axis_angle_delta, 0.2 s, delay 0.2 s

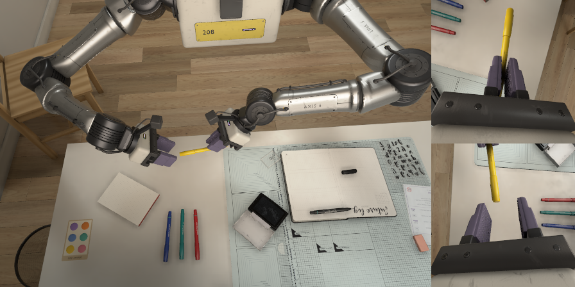R 452 -192 128, 6 76 -65, 96 13 24, 42. L 427 -68 118, 19 -69 -69, -98 -15 -13, 9. Camera 819 -62 849, -47 0 -88, 5 100 -3

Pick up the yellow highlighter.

right position: 0.0 0.7 -0.1; rotation: 0.88 -0.41 0.24 0.2
left position: 0.9 -0.8 0.0; rotation: -0.21 -0.82 -0.53 1.9; gripper: 0.0
